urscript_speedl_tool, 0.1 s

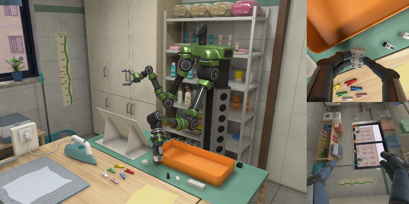R -264 434 2186, -100 0 0, 0 -100 0, 106, tips 0 -63 146, 12 61 147, -12 61 147. L 28 756 1349, -1 100 -1, 33 0 -94, 25, tips 0 20 144, 12 -22 147, -12 -22 146. Base. Camera 840, 0 29 96, 100 0 0

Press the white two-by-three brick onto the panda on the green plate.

speedl(in_tool([0.000, 0.000, 0.000, 0.00, 0.00, 0.00]), a=5) # right
rq_move(40) # right
set_thumb([0.000, 0.000, 0.000]) # right
set_index([0.000, 0.000, 0.000]) # right
set_middle([0.000, 0.000, 0.000]) # right
speedl(in_tool([0.061, -0.121, -0.058, -0.29, -1.23, -1.22]), a=5) # left
rq_move(234) # left
set_thumb([0.000, 0.000, 0.000]) # left
set_index([0.000, 0.000, 0.000]) # left
set_middle([0.000, 0.000, 0.000]) # left
set_base([0.000, 0.000, 0.00])
